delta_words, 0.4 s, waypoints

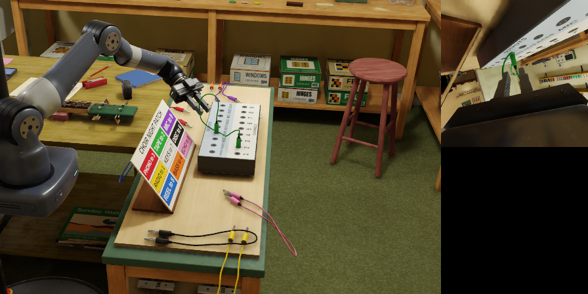R -38 859 1762, 63 44 -64, 72 -2 69, 21. Base. Camera 998, 1 49 87, 100 -2 0

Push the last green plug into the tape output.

R left 8 up 32 away 5 tipaway 16 cw 16 tipleft 2 B500500500
